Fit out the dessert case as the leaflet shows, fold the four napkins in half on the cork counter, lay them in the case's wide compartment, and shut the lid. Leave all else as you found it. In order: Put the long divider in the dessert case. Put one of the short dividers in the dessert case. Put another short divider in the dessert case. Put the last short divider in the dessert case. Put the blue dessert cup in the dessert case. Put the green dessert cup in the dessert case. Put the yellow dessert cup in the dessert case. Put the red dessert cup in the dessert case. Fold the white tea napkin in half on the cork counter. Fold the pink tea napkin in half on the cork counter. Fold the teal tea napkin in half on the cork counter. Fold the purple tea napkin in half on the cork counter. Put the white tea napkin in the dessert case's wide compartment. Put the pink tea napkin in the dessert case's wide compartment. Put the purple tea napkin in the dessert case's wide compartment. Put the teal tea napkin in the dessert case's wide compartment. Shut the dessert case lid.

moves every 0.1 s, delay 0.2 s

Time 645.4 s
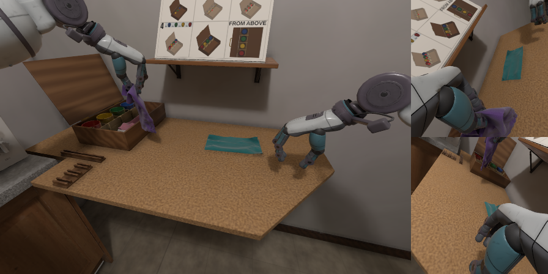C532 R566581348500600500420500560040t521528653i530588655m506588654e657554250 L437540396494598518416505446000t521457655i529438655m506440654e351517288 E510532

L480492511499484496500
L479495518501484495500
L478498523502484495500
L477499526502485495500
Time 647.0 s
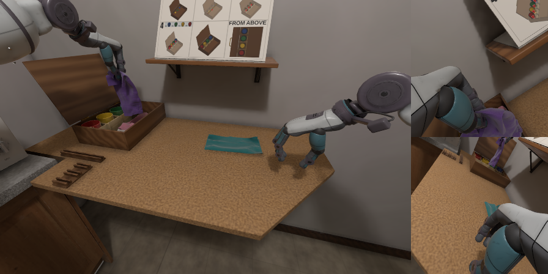C532 R566581348500600500420500560040t521528653i530588655m506588654e657554250 L409534431506598521475522406000t521457655i529438655m506440654e356516293 E510532

L500502531
L500503531502499500500
L501503530502499500500
L501502525502499500500
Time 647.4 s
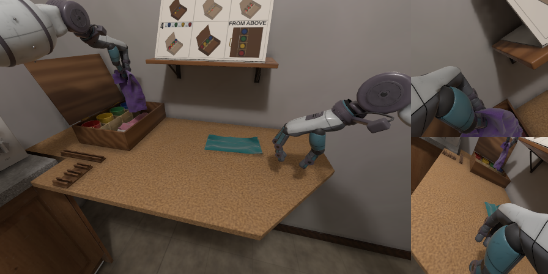C532 R566581348500600500420500560040t521528653i530588655m506588654e657554250 L409535444506597523476524406000t521457655i529438655m506440654e364514302 E510532

L500501518
L499499509
hold
L499500500
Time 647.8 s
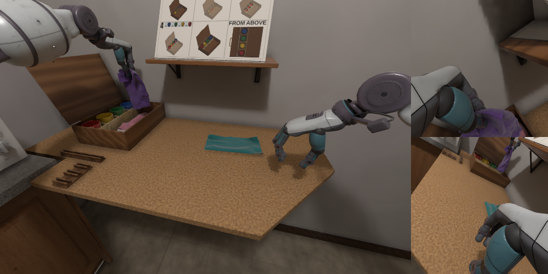C532 R566581348500600500420500560040t521528653i530588655m506588654e657554250 L409536454506597524477525406000t521457655i529438655m506440654e372515309 E510532

hold
hold
hold
hold
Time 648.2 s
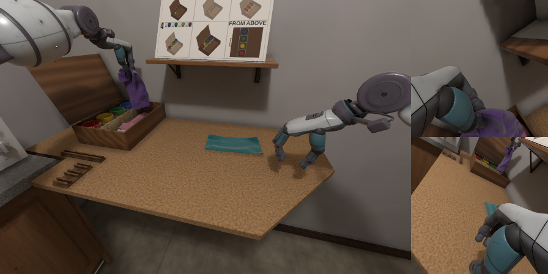C532 R566581348500600500420500560040t521528653i530588655m506588654e657554250 L409536455506597525477526406000t521457655i529438655m506440654e373515310 E510532

hold
hold
hold
hold
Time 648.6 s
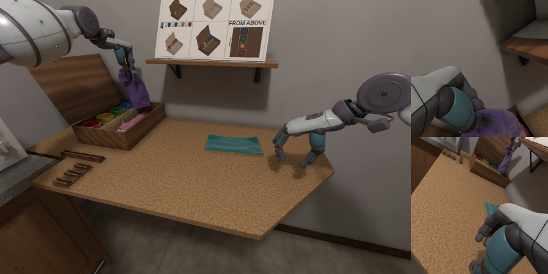C532 R566581348500600500420500560040t521528653i530588655m506588654e657554250 L409536455506597525477526406000t521457655i529438655m506440654e373515310 E510532

hold
hold
hold
hold
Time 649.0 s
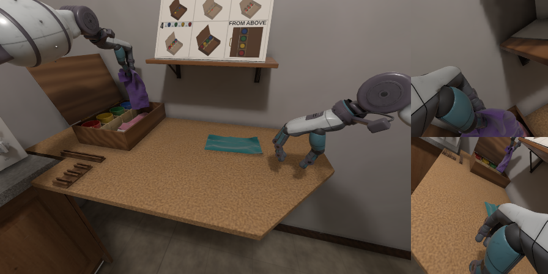C532 R566581348500600500420500560040t521528653i530588655m506588654e657554250 L409536455506597525477526406000t521457655i529438655m506440654e373515310 E510532

hold
L501503502501500500500
L502507505502499499500
L502512509503499499500e501502502
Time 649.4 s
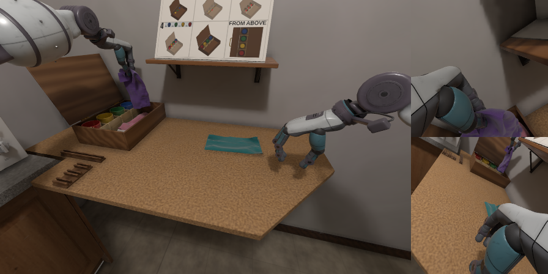C532 R566581348500600500420500560040t521528653i530588655m506588654e657554250 L409536455506597525477526406000t521457655i529438655m506440654e373515310 E510532

L502514512503500499500e503506504
L503515513504500499500e503508505
L503516514504500499500
L503516513504500499500
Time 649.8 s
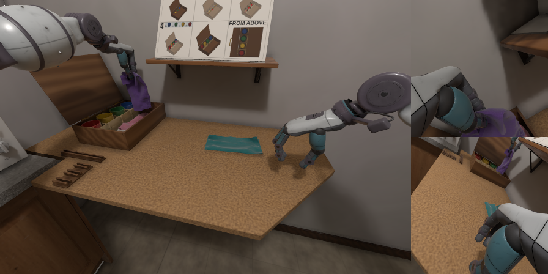C532 R566581348500600500420500560040t521528653i530588655m506588654e657554250 L410540458507596528478529407000t521457655i529438655m506440654e373517310 E510532

L503513513503500499500
L503512513503500499500
L503511513503500500500
L502512511503499500500
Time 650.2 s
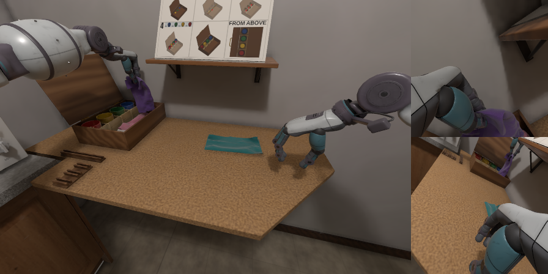C532 R566581348500600500420500560040t521528653i530588655m506588654e657554250 L411546464508594533479534408000t521457655i529438655m506440654e375521313 E510532

L502512508
L501511504
L500511501
L499511498
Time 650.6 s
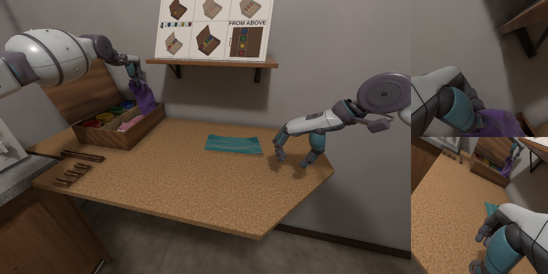C532 R566581348500600500420500560040t521528653i530588655m506588654e657554250 L412550468508593536479537409000t521457655i529438655m506440654e378524315 E510532

L500511496
L499511495e493500496
L498511495499500500500
L498510493498501500500
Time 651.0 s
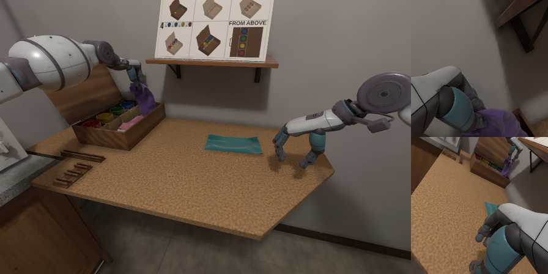C532 R566581348500600500420500560040t521528653i530588655m506588654e657554250 L412555468508593536479537409000t521457655i529438655m506440654e376526315 E510532

L498512492497500501500
L498512491497500501500
L498512489496500501500
L497512488496500500500
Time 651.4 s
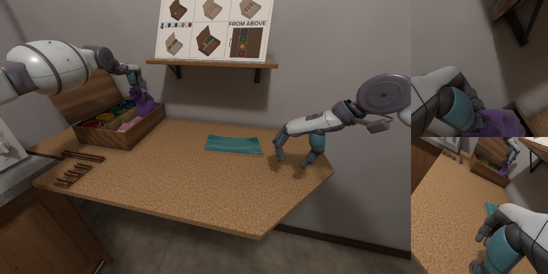C532 R566581348500600500420500560040t521528653i530588655m506588654e657554250 L411560466508594534479535409000t521457655i529438655m506440654e374527313 E510532

L497512488496500500500
L497513489496500501500
L497513489496500501500
L498512489497500501500
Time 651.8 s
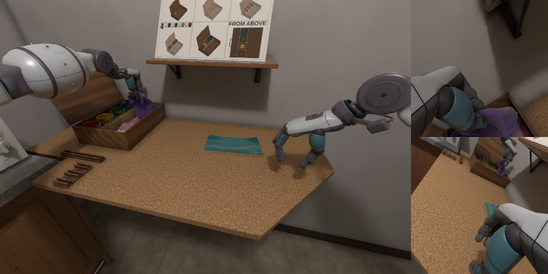C532 R566581348500600500420500560040t521528653i530588655m506588654e657554250 L410566461507595529479530407000t521457655i529438655m506440654e371528311 E510532

L497512489497500501500
L498512489496500501500e495499495
L497513489496500501500e495498495
L498513489496500501500
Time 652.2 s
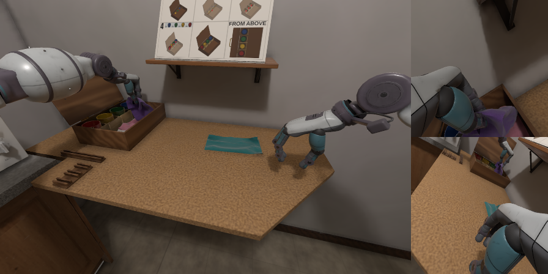C532 R566581348500600500420500560040t521528653i530588655m506588654e657554250 L409571456505597525478526406000t521457655i529438655m506440654e368529309 E510532

L497512488496500501500
L497511488496500501500
L497512488496500501500
L497512488496500501500
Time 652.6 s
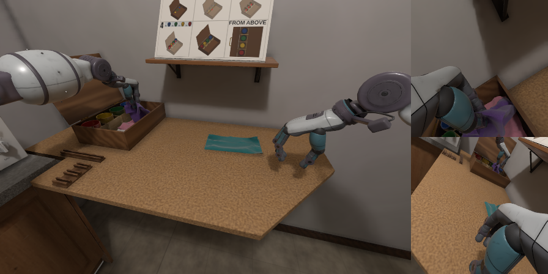C532 R566581348500600500420500560040t521528653i530588655m506588654e657554250 L408575451504598520478520404000t521457655i529438655m506440654e366528306 E510532

L497512488496500501500
L497511488496500501500
L497511488496500501500
L498511488497500501500
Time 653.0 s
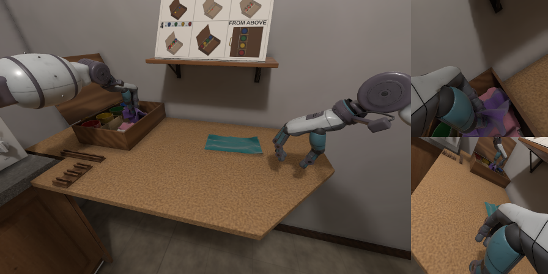C532 R566581348500600500420500560040t521528653i530588655m506588654e657554250 L407580446503599514478515404000t521457655i529438655m506440654e363529304 E510532

L497512487496500501500
L497512487496500501500e495497494
L497511488496500501500e496499496
L497510488496500501500e496500496
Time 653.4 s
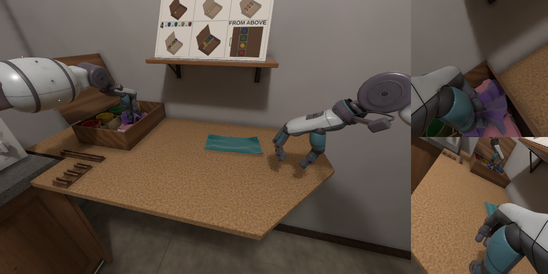C532 R566581348500600500420500560040t521528653i530588655m506588654e657554250 L406584441501599511478511403000t521457655i529438655m506440654e361530302 E510532

L497512488496500501500e496503497
L498509491497500501500e497501497
L498508493498500501500e498502499
Le499500499
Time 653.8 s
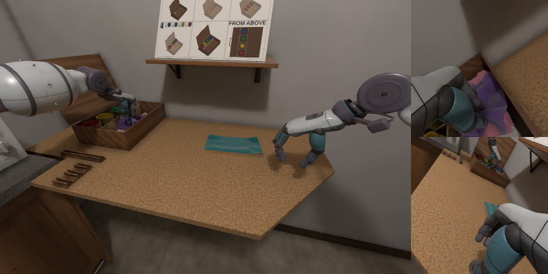C532 R566581348500600500420500560040t521528653i530588655m506588654e657554250 L405589436500600505478505403000t521457655i529438655m506440654e359530300 E510532

L500500499
hold
hold
L500503499498501501500
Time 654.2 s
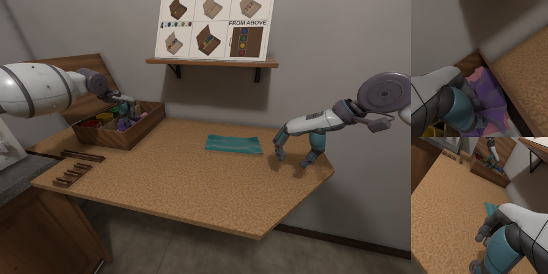C532 R566581348500600500420500560040t521528653i530588655m506588654e657554250 L404592433499600503478502403000t521457655i529438655m506440654e358530300 E510532

L500507497497501501500
L500509497
L499509498
L499507499
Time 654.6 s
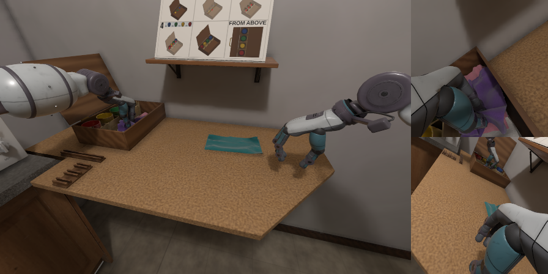C532 R566581348500600500420500560040t521528653i530588655m506588654e657554250 L404593432498600500477500403000t521457655i529438655m506440654e359530300 E510532

L499505500t502477493
L500502501t502484495i500504498m500498499
L501501502t501498497i501489501m500487500
L501500503t501507498i501482501m500480501
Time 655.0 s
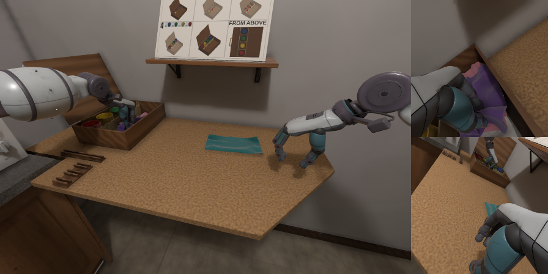C532 R566581348500600500420500560040t521528653i530588655m506588654e657554250 L404596432498600500477500403000t521457655i529438655m506440654e358531300 E510532

L501500503t501510498i500482500m500482500
L500499503t500510500i500486499m500490500
L500499503i500495499
L501499503
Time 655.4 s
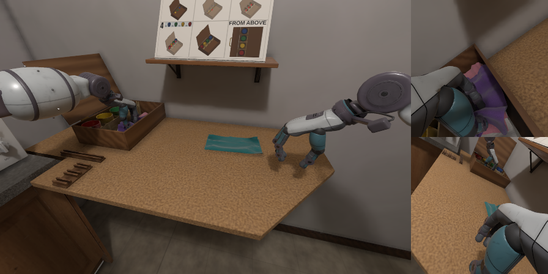C532 R566581348500600500420500560040t521528653i530588655m506588654e657554250 L404596433498600500477500403022t522463653i530421655m506420654e359531301 E510532

L502500503i500501500
L502500505
L501500507t500499500
L502501508
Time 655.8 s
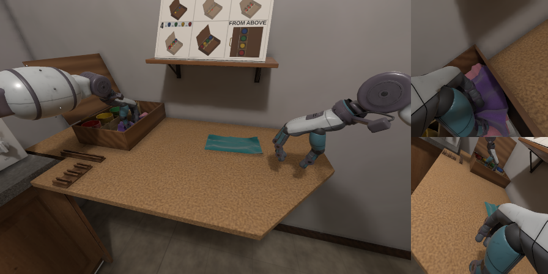C532 R566581348500600500420500560040t521528653i530588655m506588654e657554250 L404596434498600500477500403027t522466653i530418654m506418654e360531302 E510532

L502503507
L501506506
L500507504
L501507502
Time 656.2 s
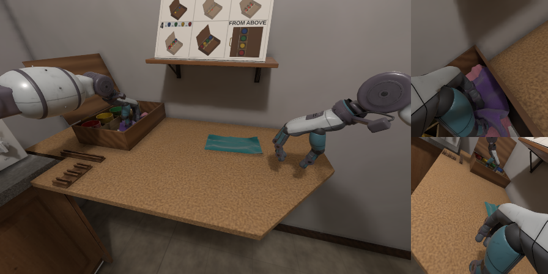C532 R566581348500600500420500560040t521528653i530588655m506588654e657554250 L405597437498600500477499403026t522465653i530419655m506418654e363532304 E510532

L501506500
L500504500
hold
hold
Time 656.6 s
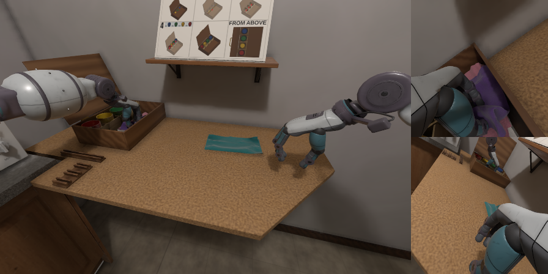C532 R566581348500600500420500560040t521528653i530588655m506588654e657554250 L405599438498600500477500403026t522465653i530419655m506418654e363533305 E510532

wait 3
L500501500
L500502500
L500502500
L500502500
L500502500
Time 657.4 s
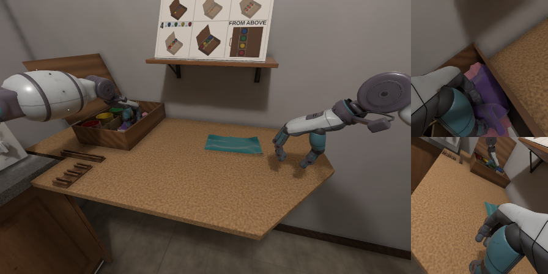C532 R566581348500600500420500560040t521528653i530588655m506588654e657554250 L405600438498600500477500403026t522465653i530419655m506418654e363534305 E510532

L500502500
L500502500
hold
Lt499500501
hold
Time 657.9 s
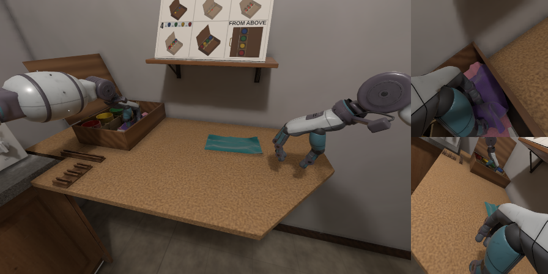C532 R566581348500600500420500560040t521528653i530588655m506588654e657554250 L405600438498600500477500403026t522465653i530419655m506418654e363534305 E510532

hold
Lt500501500
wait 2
L499497500
L499494500
L500492502
L501494505
L502498507
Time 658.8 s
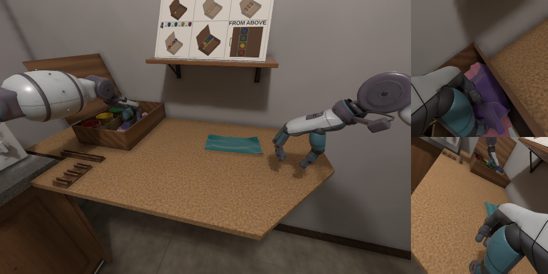C532 R566581348500600500420500560040t521528653i530588655m506588654e657554250 L405599438498600500477500403026t521465653i530419655m506418654e363534305 E510532

L502503508
L501506506
L500507503
L500505501
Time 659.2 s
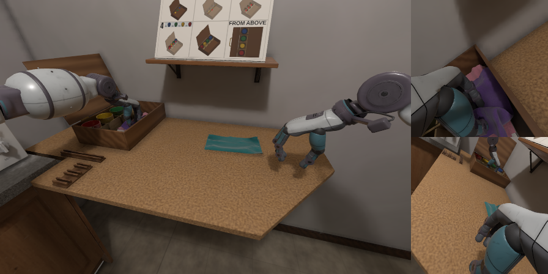C532 R566581348500600500420500560040t521528653i530588655m506588654e657554250 L406598440498600500477499403027t521466653i530419655m506418654e365534307 E510532

hold
hold
hold
Lt500499500
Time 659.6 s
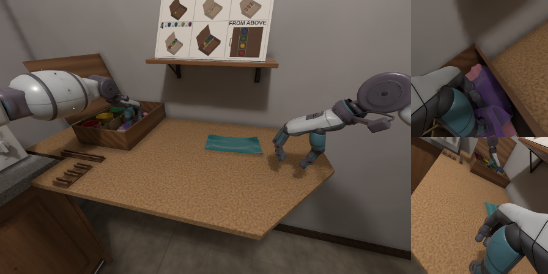C532 R566581348500600500420500560040t521528653i530588655m506588654e657554250 L406600441498600500477500403027t521466653i530419655m506418654e366535308 E510532

L500502500
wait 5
Lt501500499
hold
hold
hold
Lt500499500i500502500
Lt501495499i500504499m500501499
Lt501494499i500504499
L500501499t500504501i500494501m500493501
L499501498t500523502i500476502m500480502
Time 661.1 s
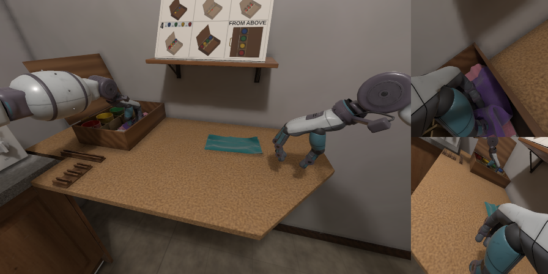C532 R566581348500600500420500560040t521528653i530588655m506588654e657554250 L406600441498600500477499403025t521465652i530421654m506419654e366535308 E510532

L499501497t500535502i500466501m500473502
L499501497t500533500i500470499
L499501497t500525498i500478498m500481499
L498501497t500515497i500488498m500486498
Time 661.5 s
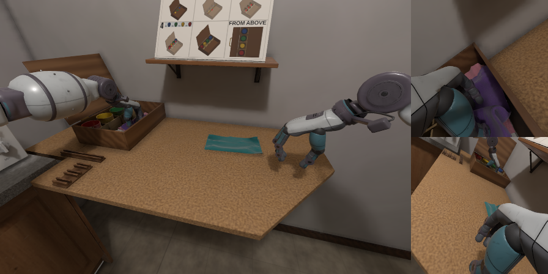C532 R566581348500600500420500560040t521528653i530588655m506588654e657554250 L406600441498600500477500403059t521481654i530402656m506402655e365535307 E510532

L498501497t500502499i500499499m500488498
L499501497i500502500m500497499
L500500497t500490502i500506502m500505501
L500500497t500487502i500508502m500509501
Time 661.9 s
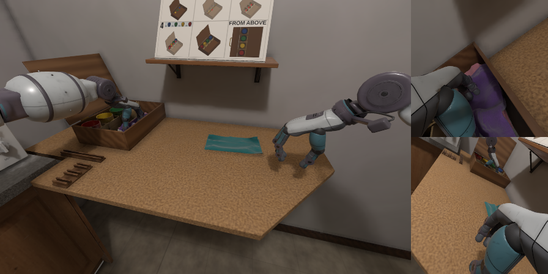C532 R566581348500600500420500560040t521528653i530588655m506588654e657554250 L405600439498600500477500403104t522505652i530381654m506382654e364535306 E510532

L499501497m500509501
L499502497i500504500m500505500
L499502497500500500500t500499500
L499501496t500502500m500502500
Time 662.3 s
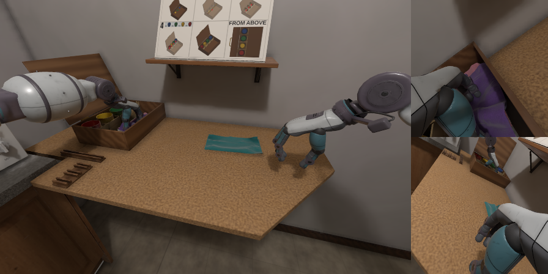C532 R566581348500600500420500560040t521528653i530588655m506588654e657554250 L405600438498600500477500403084t521492654i530389656m506388655e363535305 E510532

L498501496500500500500t500503499i500500499
L498502497t500503499i500499499m500501500
L499502497
L500501497i500501500m500502500
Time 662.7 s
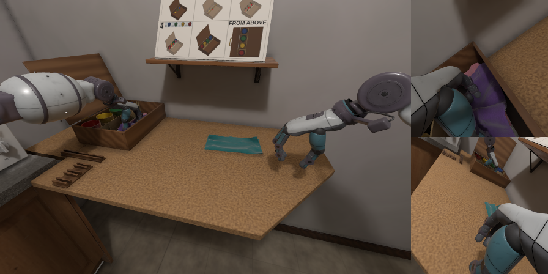C532 R566581348500600500420500560040t521528653i530588655m506588654e657554250 L405600437498600501477500403081t521492654i530389655m506390654e361535304 E510532

L499501496
L499502497i500501500
L499502497
L499501497
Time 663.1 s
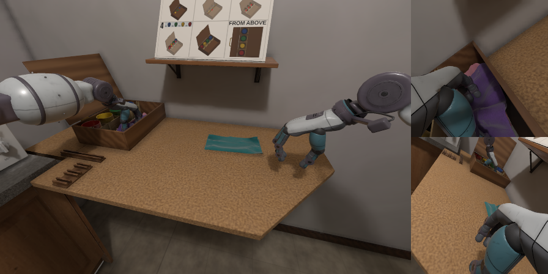C532 R566581348500600500420500560040t521528653i530588655m506588654e657554250 L404601435498600501477501403083t521494653i530389655m506391654e360535303 E510532

L499501496
L499502497
L499502498
hold
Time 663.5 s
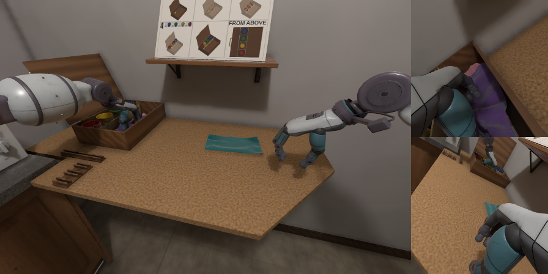C532 R566581348500600500420500560040t521528653i530588655m506588654e657554250 L404601434498600501477501403083t521494653i530389654m506391654e359535302 E510532

hold
hold
L500498500500500500500
L500495500m500501500
L499488500499500500500i500501500m500499500
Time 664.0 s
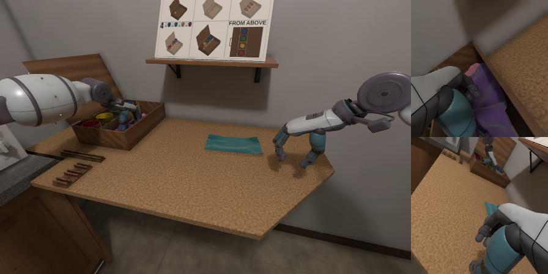C532 R566581348500600500420500560040t521528653i530588655m506588654e657554250 L404601434498600501477501403083t521494653i530389654m506391654e359535301 E510532

L500482499m500498500
L501478498
L500478497t500499500i500502500m500502500
L500476496499500500500t500495500i500506500m500505500
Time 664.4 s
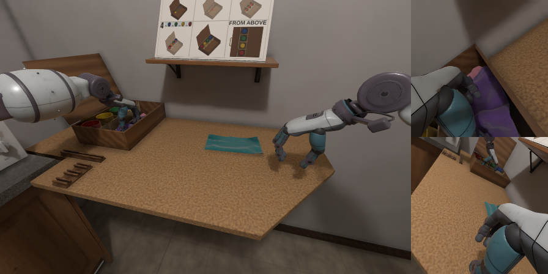C532 R566581348500600500420500560040t521528653i530588655m506588654e657554250 L404596433498600501477501403083t521494653i530390654m506391654e359534301 E510532

L500475495e499488497
L501473494500501500500t500496500
L501473492500502501500t500497500i500503500
L501474490500502501500t500499500i500500501
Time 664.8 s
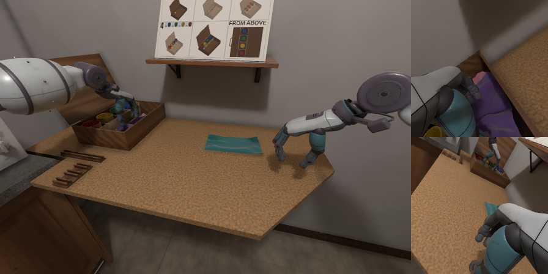C532 R566581348500600500420500560040t521528653i530588655m506588654e657554250 L404587432498600500477500403075t521491653i530395654m506395654e358531300 E510532

L503475488500503501500i500499500
L510480485501506502500i500499500
L516487483501508502500
L513494489500506501500
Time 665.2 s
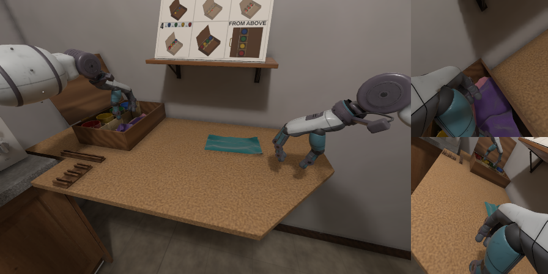C532 R566581348500600500420500560040t521528653i530588655m506588654e657554250 L405575427497600501473500404073t522489653i530396655m506395654e356528297 E510532

hold
hold
hold
hold
